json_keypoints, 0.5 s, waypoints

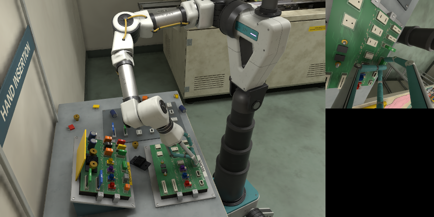R 324 104 49, -45 12 -89, -83 32 46, 29, tips 0 18 188, 19 11 200, -19 13 201. Base. Camera 757 748 892, -35 -71 -61, -89 45 -1
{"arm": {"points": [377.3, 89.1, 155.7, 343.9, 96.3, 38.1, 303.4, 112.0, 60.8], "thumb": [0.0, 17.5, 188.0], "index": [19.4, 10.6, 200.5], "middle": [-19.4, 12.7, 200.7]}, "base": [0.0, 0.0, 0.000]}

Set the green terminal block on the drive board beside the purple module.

{"arm": {"points": [377.4, 88.6, 152.9, 343.5, 96.0, 35.6, 304.1, 111.3, 57.7], "thumb": [0.0, 17.9, 187.5], "index": [24.2, 13.8, 200.5], "middle": [-24.5, 15.8, 200.7]}}
